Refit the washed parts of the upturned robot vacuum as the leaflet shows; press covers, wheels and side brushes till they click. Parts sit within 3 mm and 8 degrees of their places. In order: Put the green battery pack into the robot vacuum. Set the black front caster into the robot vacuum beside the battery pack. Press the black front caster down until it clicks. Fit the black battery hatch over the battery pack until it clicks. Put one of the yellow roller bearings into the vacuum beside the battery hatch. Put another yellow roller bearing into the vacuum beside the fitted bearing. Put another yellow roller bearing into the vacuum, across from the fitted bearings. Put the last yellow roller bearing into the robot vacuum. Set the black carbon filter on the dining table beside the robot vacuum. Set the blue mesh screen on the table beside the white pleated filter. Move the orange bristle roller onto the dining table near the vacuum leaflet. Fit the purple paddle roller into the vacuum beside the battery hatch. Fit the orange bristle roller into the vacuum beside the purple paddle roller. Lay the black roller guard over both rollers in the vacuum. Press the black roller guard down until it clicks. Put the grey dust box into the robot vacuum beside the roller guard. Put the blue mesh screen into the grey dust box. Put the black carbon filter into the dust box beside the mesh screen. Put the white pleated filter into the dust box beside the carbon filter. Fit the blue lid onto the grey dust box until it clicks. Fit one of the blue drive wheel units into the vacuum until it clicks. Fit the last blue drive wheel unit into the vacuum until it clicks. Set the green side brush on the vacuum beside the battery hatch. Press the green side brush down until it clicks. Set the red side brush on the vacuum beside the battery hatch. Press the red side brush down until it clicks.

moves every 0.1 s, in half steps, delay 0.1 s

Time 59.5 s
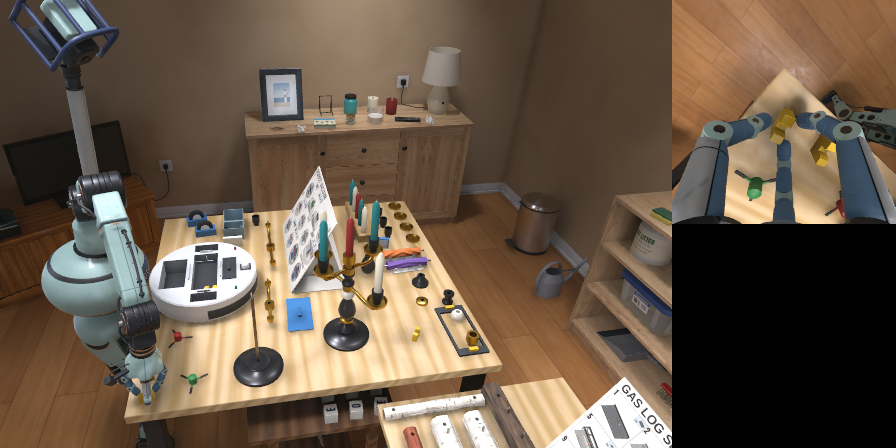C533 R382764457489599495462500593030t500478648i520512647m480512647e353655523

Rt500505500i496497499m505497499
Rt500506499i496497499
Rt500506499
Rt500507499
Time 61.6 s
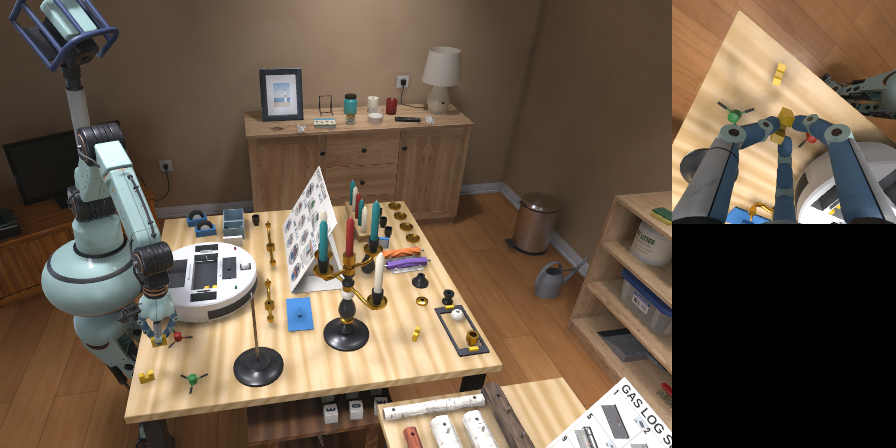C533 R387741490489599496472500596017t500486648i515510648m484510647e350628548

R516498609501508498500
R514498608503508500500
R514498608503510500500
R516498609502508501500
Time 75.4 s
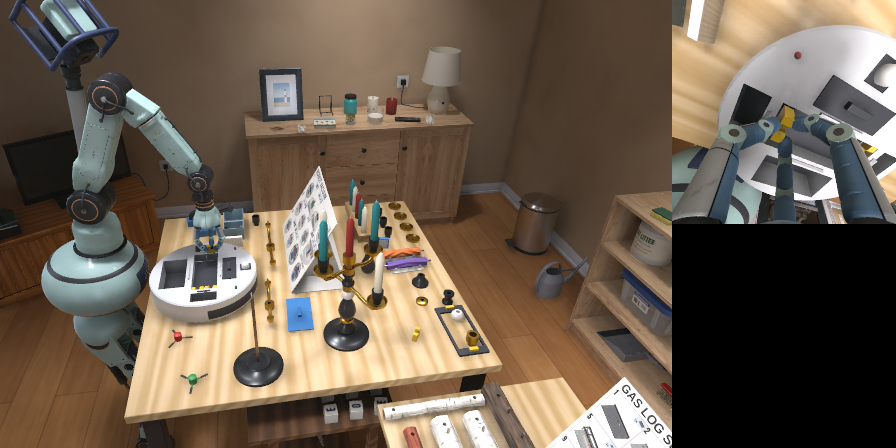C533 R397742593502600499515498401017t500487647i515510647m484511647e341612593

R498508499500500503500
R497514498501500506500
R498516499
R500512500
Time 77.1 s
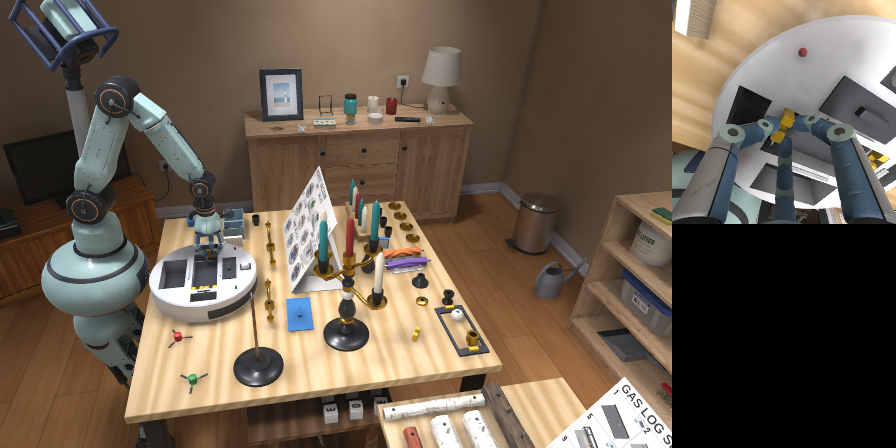C533 R397747593500600499515499401022t500484647i516511646m483512646e346614593

Rt500496499i504502500m495502500
Rt500495500i505502501m496502501
Rt500498501m497501501
Rt500500501i503501501
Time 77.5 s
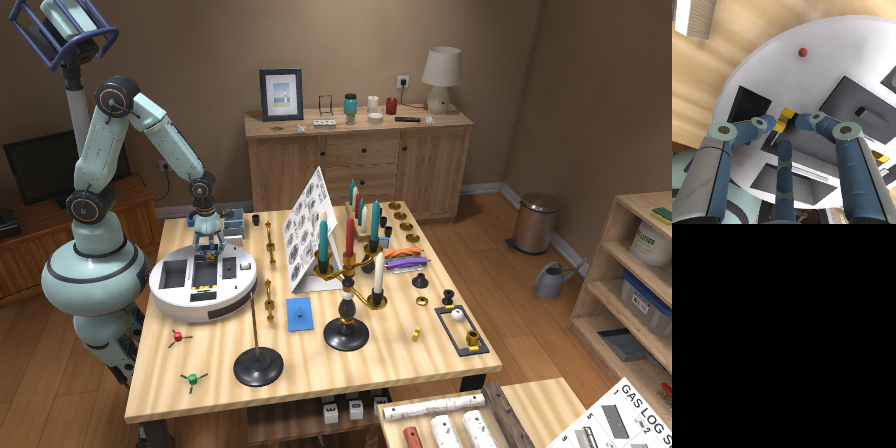C533 R397747593500600499515499401031t500479646i521513646m478514647e346614593

Rm499500500
hold
Ri501500500
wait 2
R499484512
R495466529500498500500
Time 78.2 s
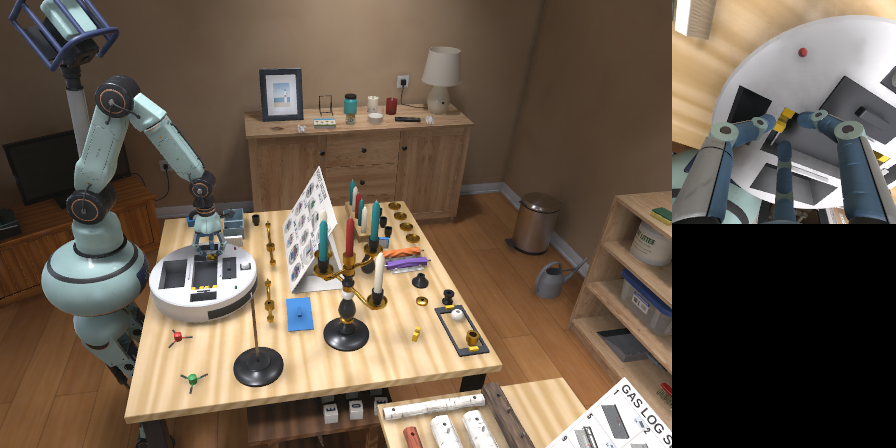C533 R397746594500600499515499401032t500480647i523513647m478514647e345614594

R491456557500490500500
R487458581500480500500
R486464596500474500500
R485470603502468501500
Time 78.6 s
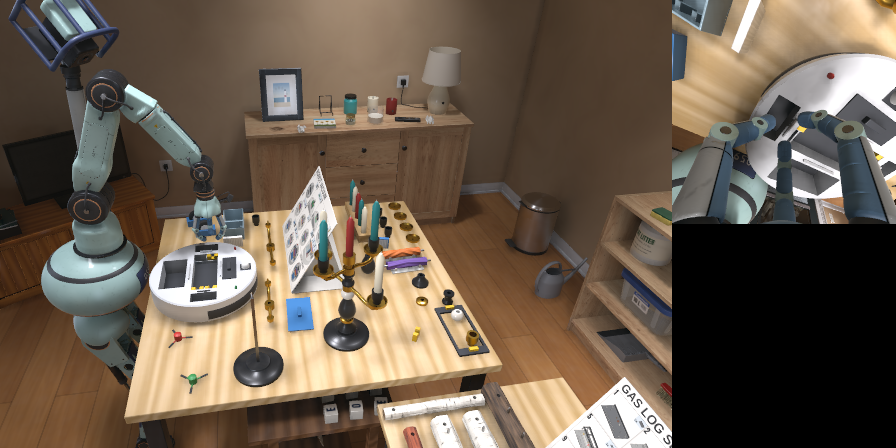C533 R394737610500600498527498404032t500480647i523513647m478514647e336611598

R484472604502466501500
R484474604502464501500
R485476603502464501500
R485478600502468501500
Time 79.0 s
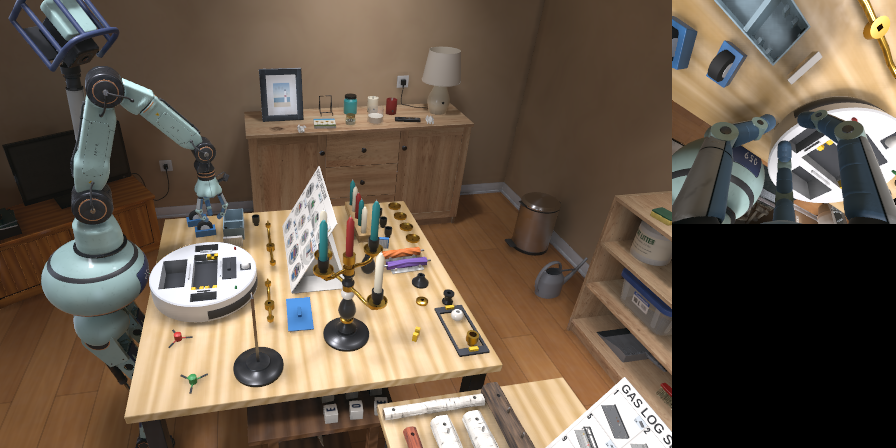C533 R390731632501600498551498414032t500480647i523513647m478514647e333611603

R488480587503474500500
R490482571503480500500
R493488548502488501500
R495494529502494501500
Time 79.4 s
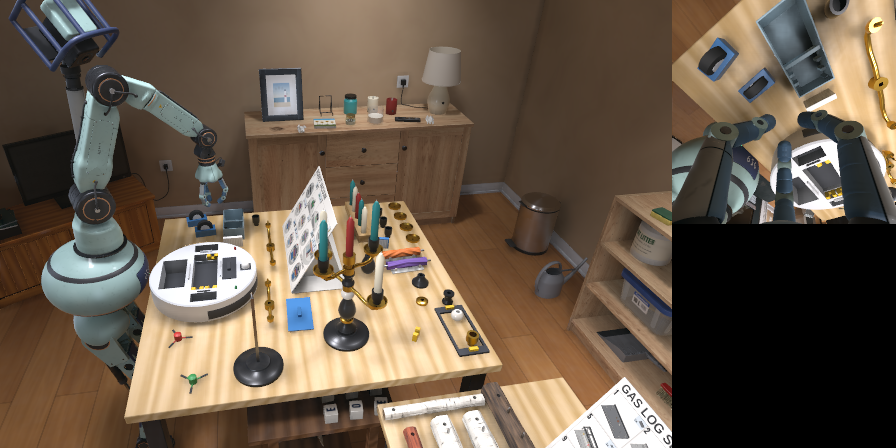C533 R388727648501600498564498423032t500480647i523513647m478514647e333611607

R499498514
R500500503502500501500
R500500500
hold
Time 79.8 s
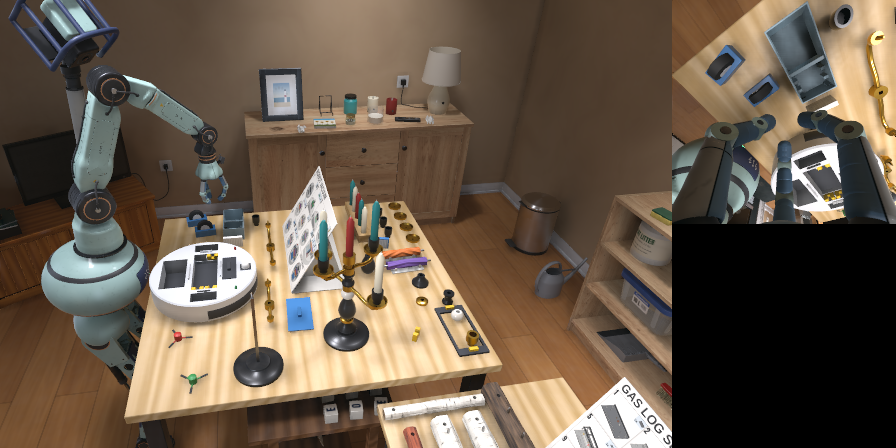C533 R388727650500600499564499423032t500480647i523513647m478514647e333611608

B499500501
B493501509
B481504523
B467506538
B456507552
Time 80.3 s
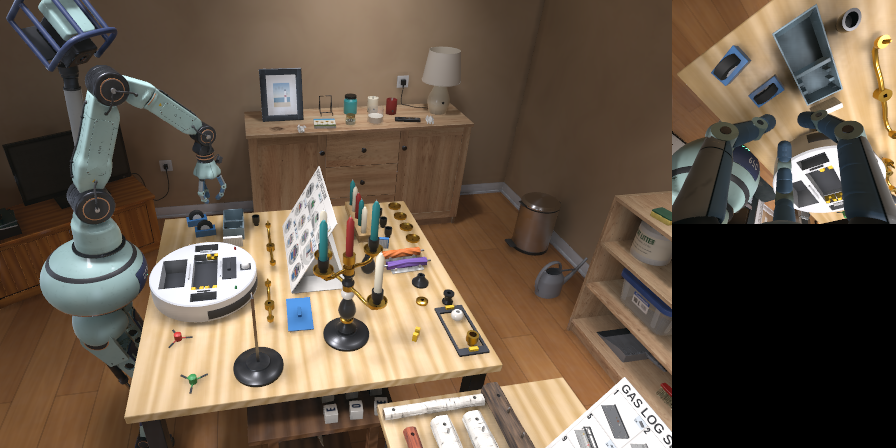C533 R381727653500600499568500427032t500480647i523513647m478514647e325611609

B447508562
B442508568
B441508570
B444507567
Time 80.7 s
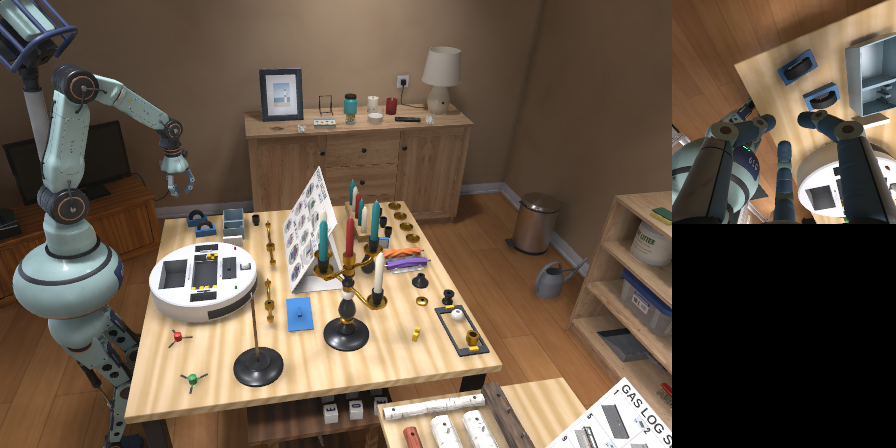C533 R343727664501600499581499441032t500480647i523513647m478514647e296611610

B450507560
B460506549
B471505535
B484503520
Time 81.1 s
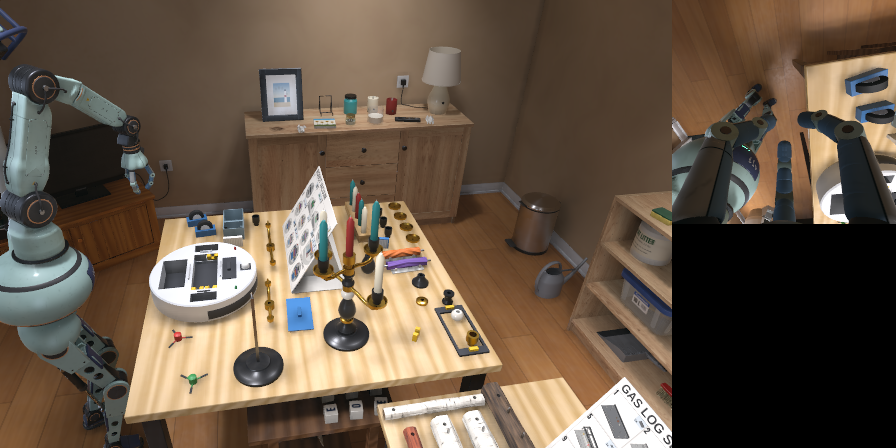C533 R309727667501600500590499455032t500480647i523513647m478514647e275611607

hold
hold
hold
hold
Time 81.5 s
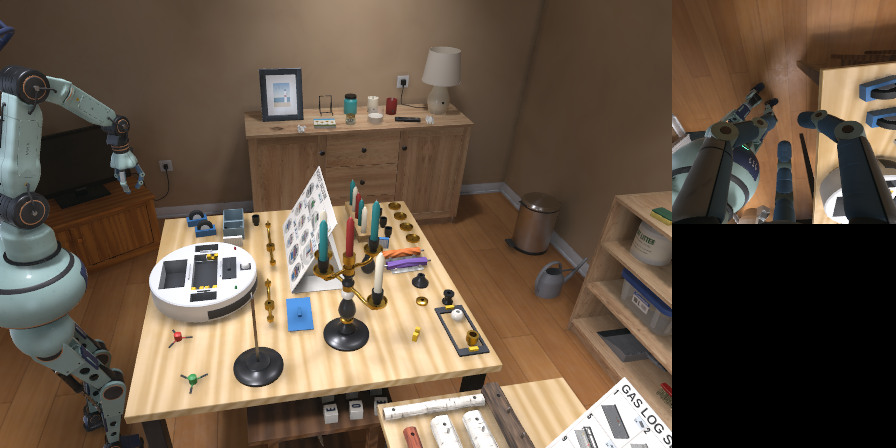C533 R306727668501600500590499457032t500480647i523513647m478514647e274611607

hold
hold
hold
hold
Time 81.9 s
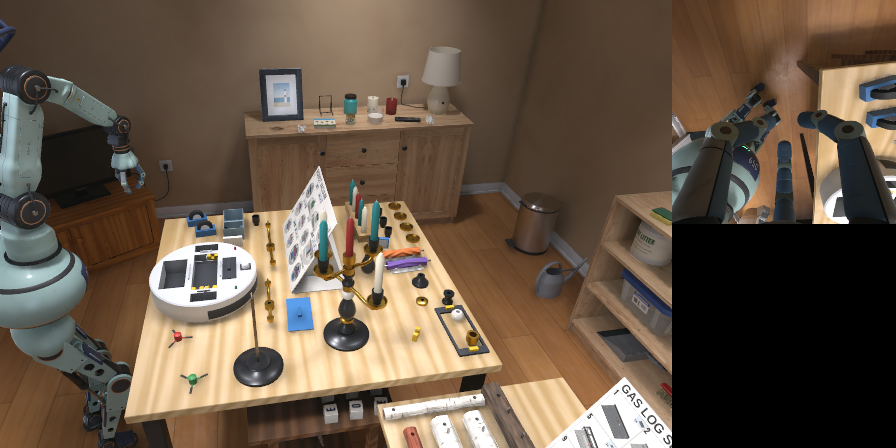C533 R305727667501600500590499457032t500480647i523513647m478514647e274611607

hold
B501502500
B502505499
B503508498
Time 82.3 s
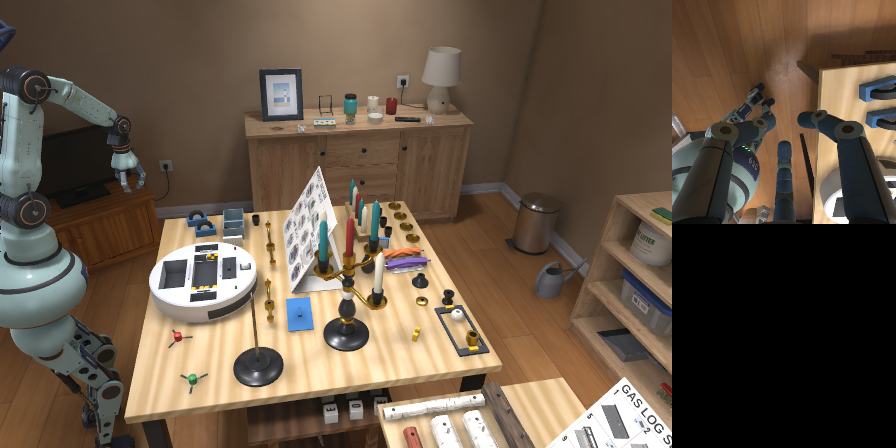C533 R305727668501600500590499457032t500480647i523513647m478514647e273611608

B504510498
B505512498
B506515498
B506517497
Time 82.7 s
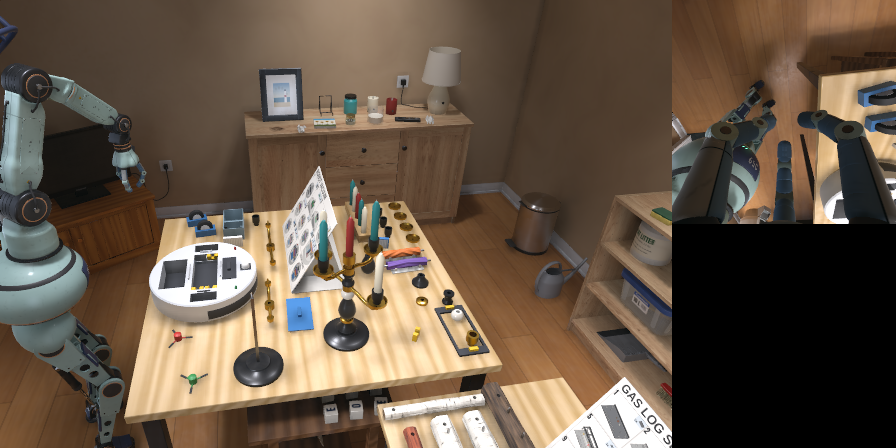C533 R305727672501600500590499457032t500480647i523513647m478514647e272611613

B507520497
B508522496
B509524496
B510526496
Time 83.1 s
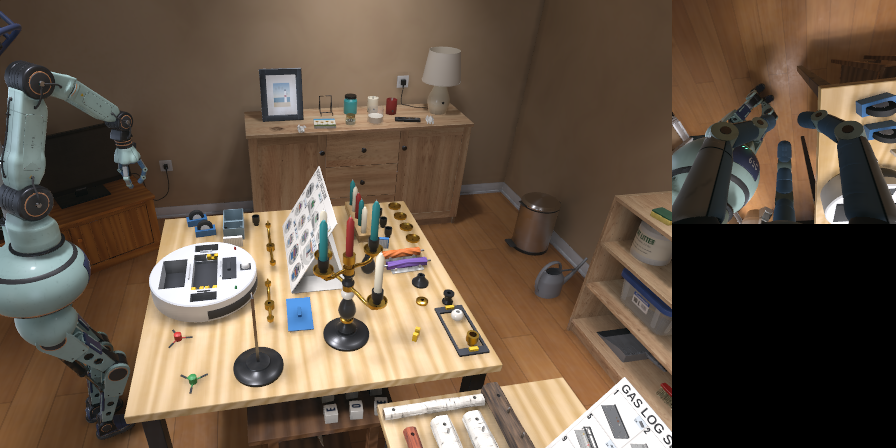C533 R303727681501600500590499456032t500480647i523513647m478514647e270611622

B511528496
B512529495
B512531494
B512533494
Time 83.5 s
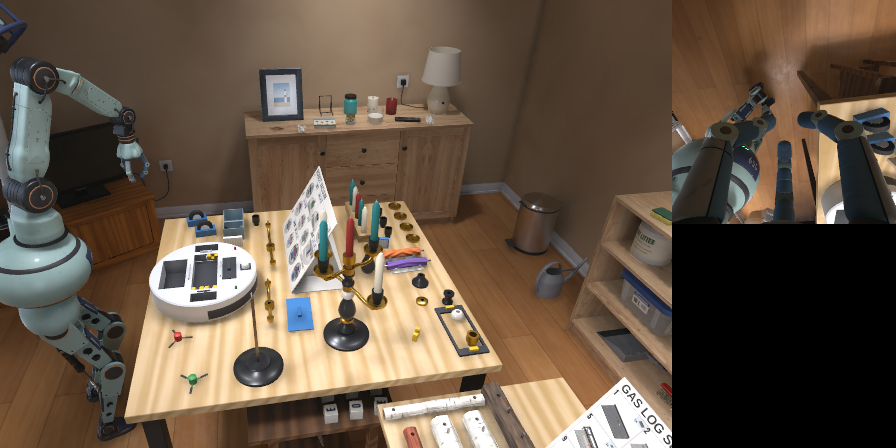C533 R301727693501600500589499455032t500480647i523513647m478514647e267611636

B513535495
B514536495
B514537494
B515538493
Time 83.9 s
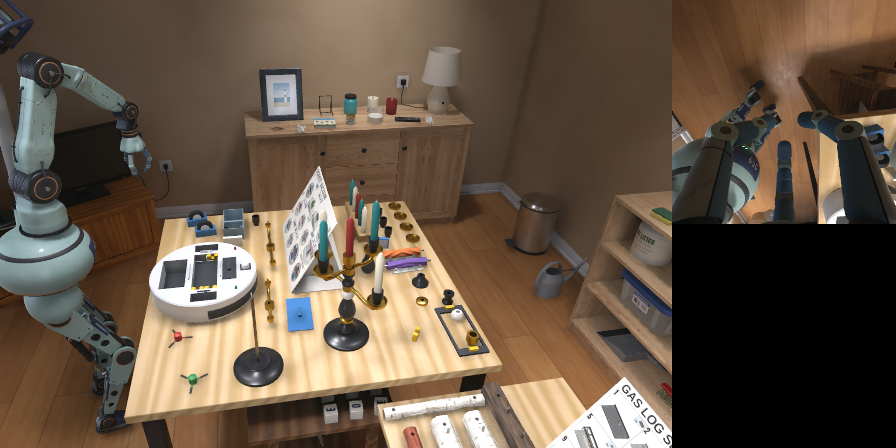C533 R299727709501600500588499453032t500480647i523513647m478514647e264611652

B515538493
B515539493
B515539494
B515540494
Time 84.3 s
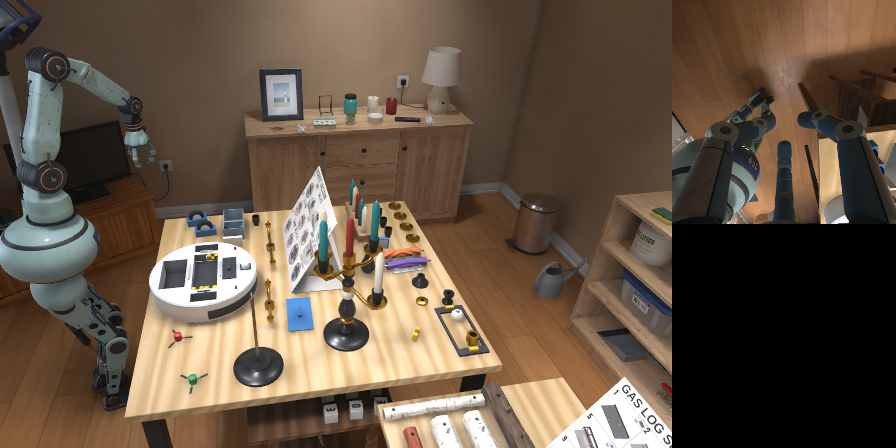C533 R297727725501600500587499451032t500480647i523513647m478514647e261611669

B515540493
B515540493
B515539493
B515539494
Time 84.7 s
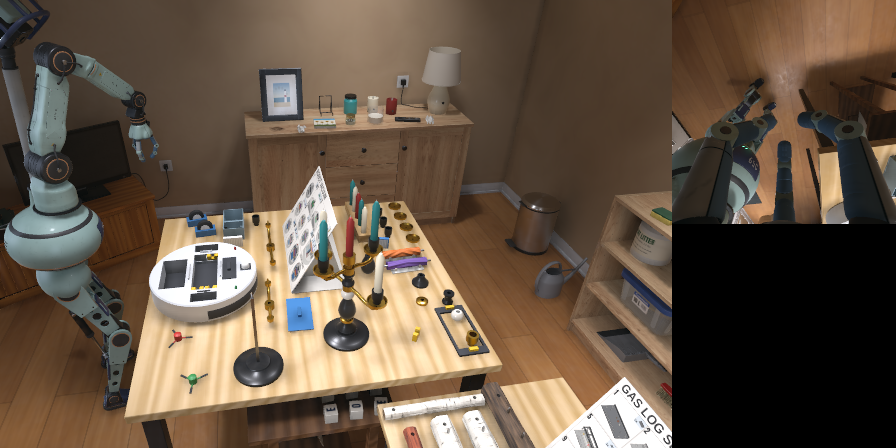C533 R296727743501600500586499449032t500480647i523513647m478514647e258611687

B515539494
B515538494
B515537494
B514536494
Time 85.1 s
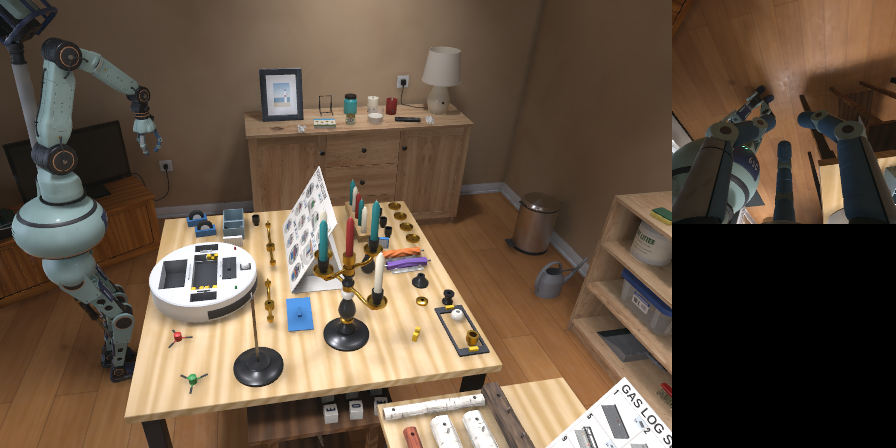C533 R294727759501600499585499448032t500480647i523513647m478514647e256611704

B513535494
B512533494
B512531495
B512530495
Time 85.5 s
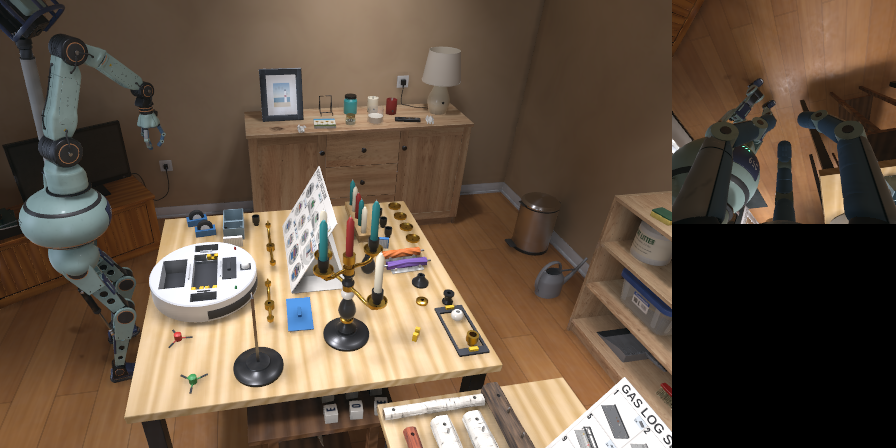C533 R293727774501600499584499446032t500480647i523513647m478514647e254611720

B511528495
B510527495
B509525496
B508522497
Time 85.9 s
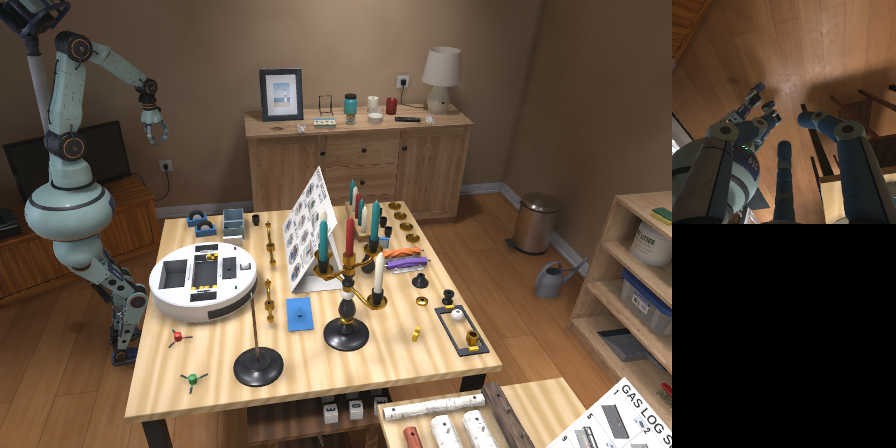C533 R293727786501600499584499445032t500480647i523513647m478514647e253611732

B508520497
B507518497
B506515497
B505513498
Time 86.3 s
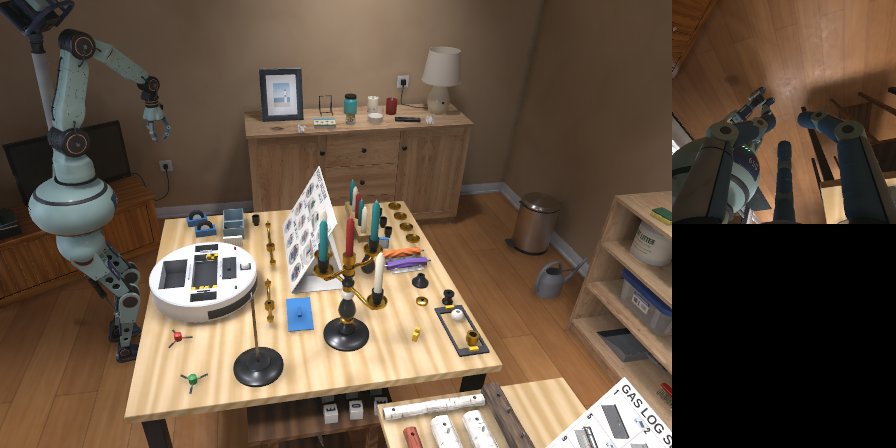C533 R293727795501600499583499444032t500480647i523513647m478514647e252611740

B504511498
B503508499
B502505499
hold
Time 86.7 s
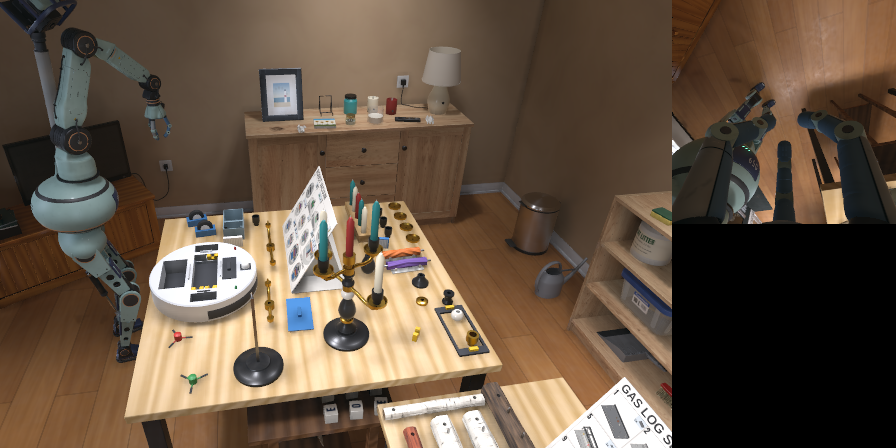C533 R293727799501600499583499444032t500480647i523513647m478514647e252611744

hold
hold
B501500500
B504501499
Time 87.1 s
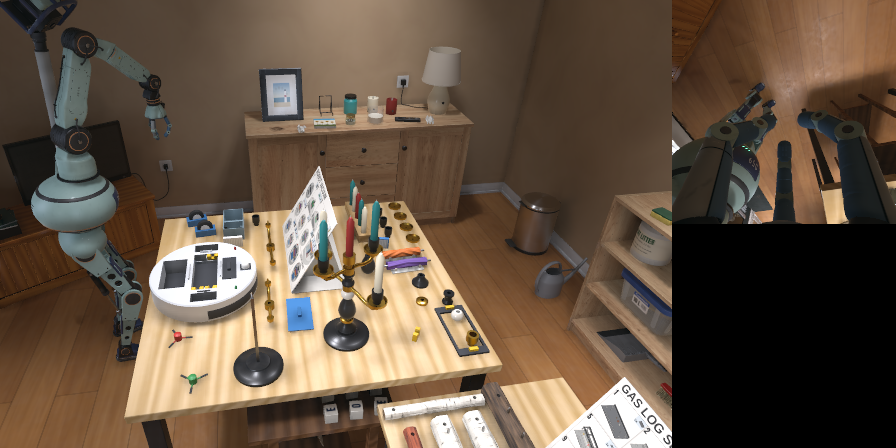C533 R293727799501600500583499444032t500480647i523513647m478514647e252611744

B507502498
B511502497
B515502496
B519502495
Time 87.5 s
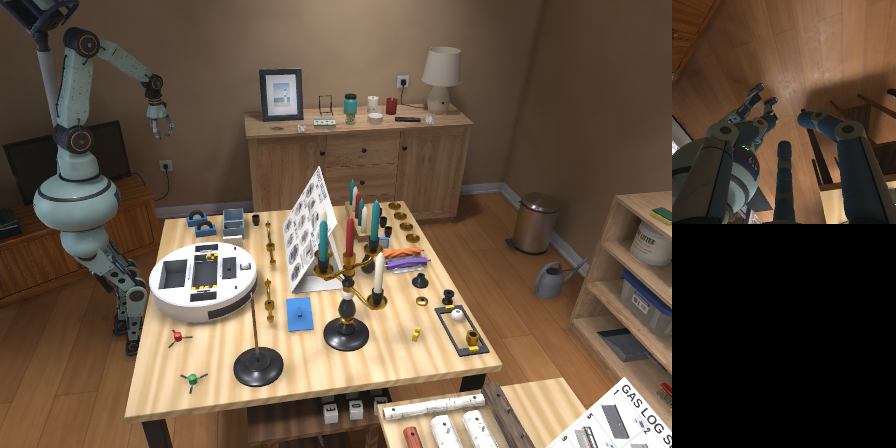C533 R296727801501600500582499443032t500480647i523513647m478514647e256611746

B523503494
B526503493
B529504492
B532504491
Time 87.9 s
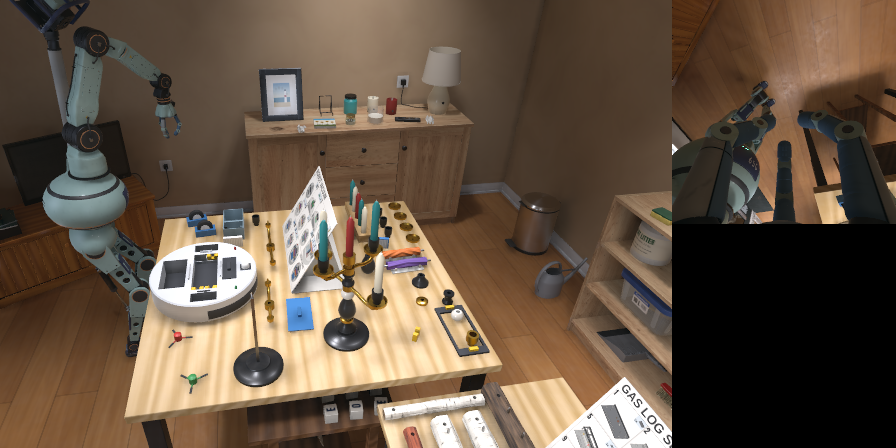C533 R307727805501600500581499442032t500480647i523513647m478514647e266611752

B536505490
B539505489
B542505488
B545505487
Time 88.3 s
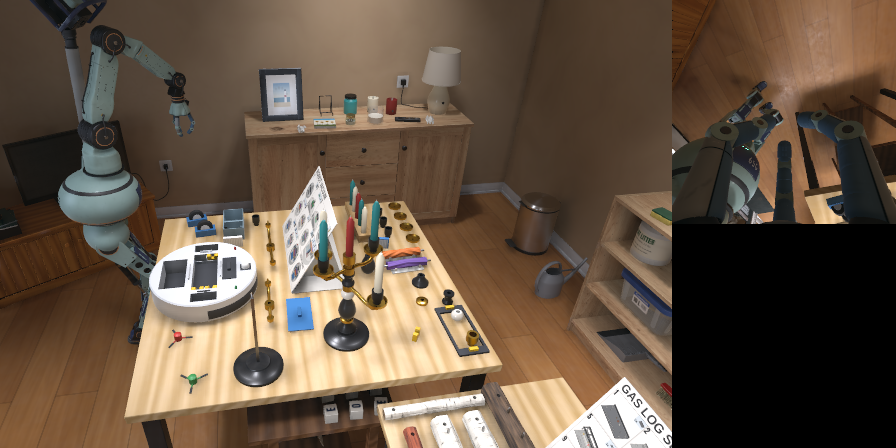C533 R323727812501600500579499439032t500480647i523513647m478514647e281611760

B548506487
B551506486
B554507485
B556507485
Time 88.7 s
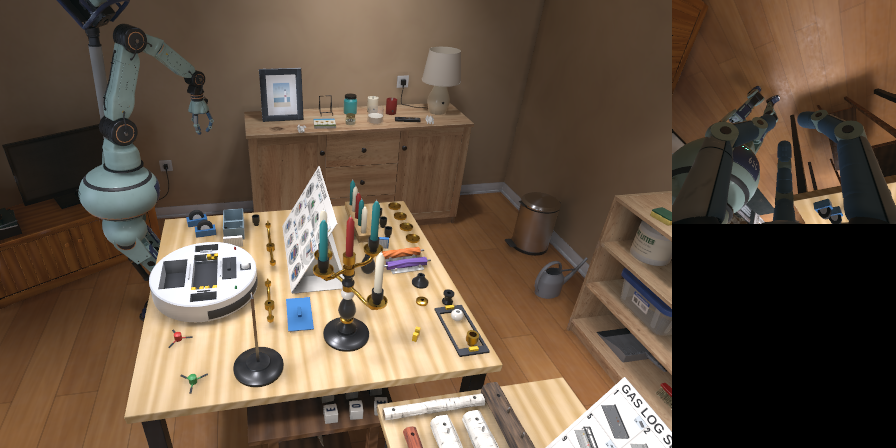C533 R344727820501600500577499436032t500480647i523513647m478514647e301611770

B558507484
B561507483
B563508483
B565508482
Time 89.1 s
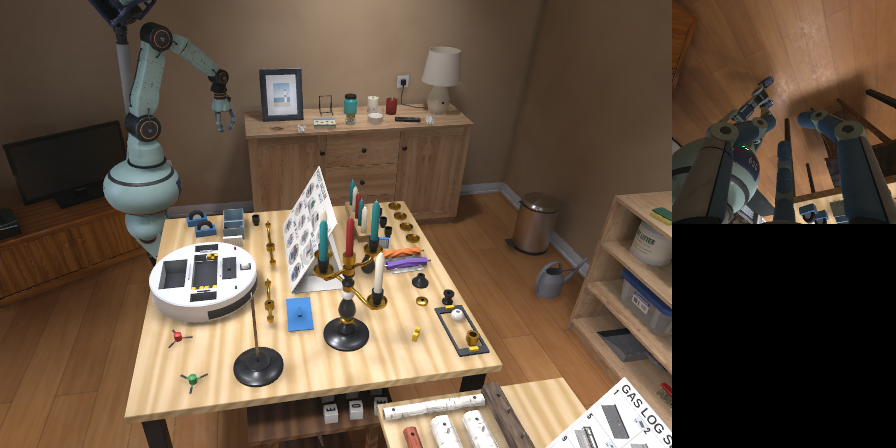C533 R371727828501600500574499432032t500480647i523513647m478514647e326611781

B566508482
B568508481
B570508481
B571508480
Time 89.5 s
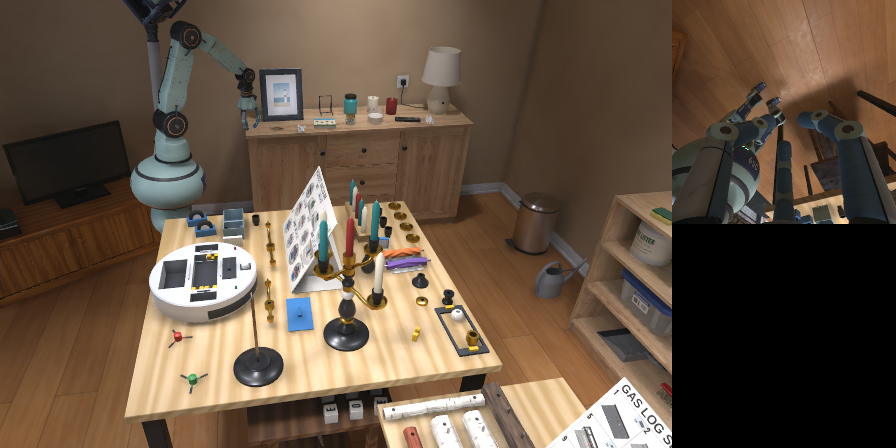C533 R402727836501600499570499428032t500480647i523513647m478514647e355611792

B573509480
B574509480
B575509480
B574508479
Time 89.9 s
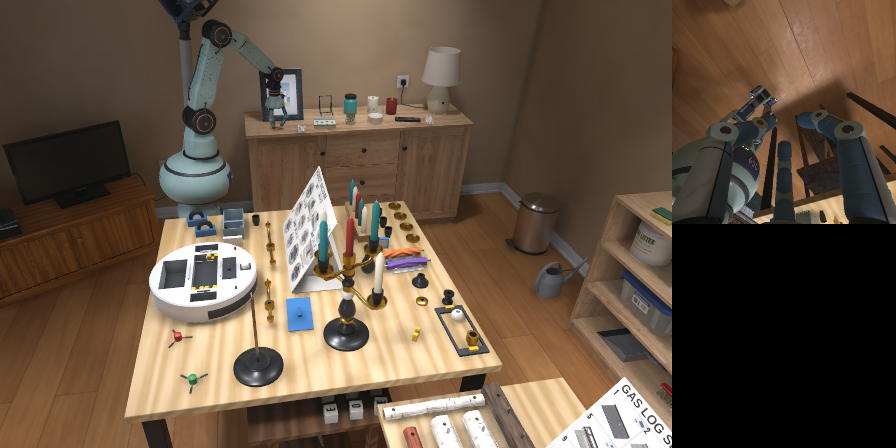C533 R436727843500600499565499424032t500480647i523513647m478514647e386611801

B575508479
B576509479
B576509480
B575509479
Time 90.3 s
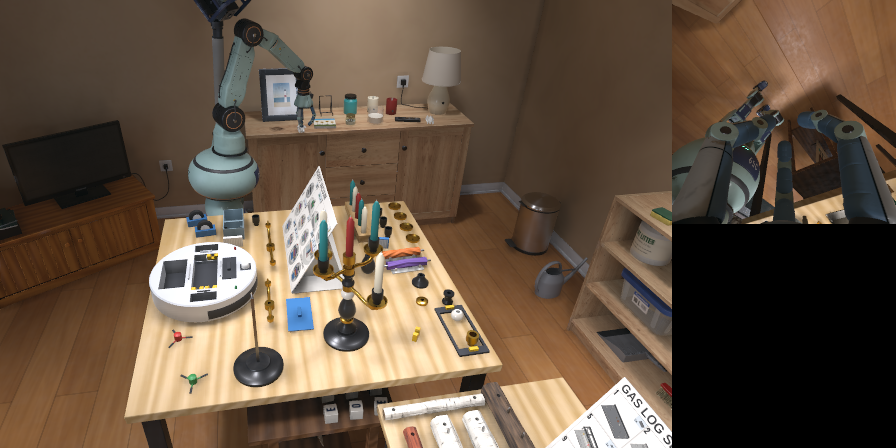C533 R471727847500600499560499420032t500480647i523513647m478514647e419611809

B575509479
B575509479
B575509480
B574509480
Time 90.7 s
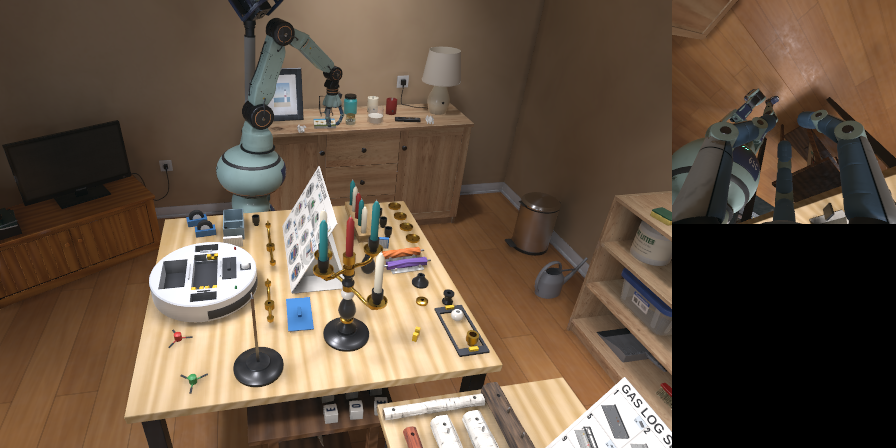C533 R507727850500600499555499416032t500480647i523513647m478514647e452611815

B572508480
B570508480
B569508481
B568508482
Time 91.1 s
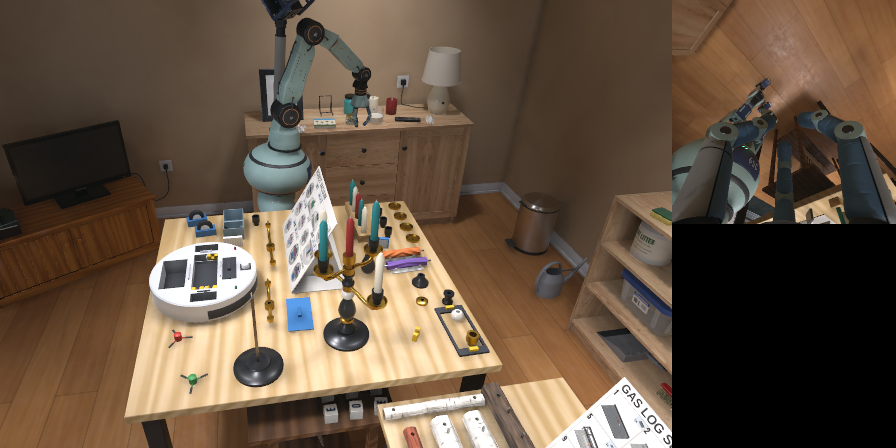C533 R541727850500600499550499413032t500480647i523513647m478514647e484611818

B566508482
B565508482
B563508482
B560507484
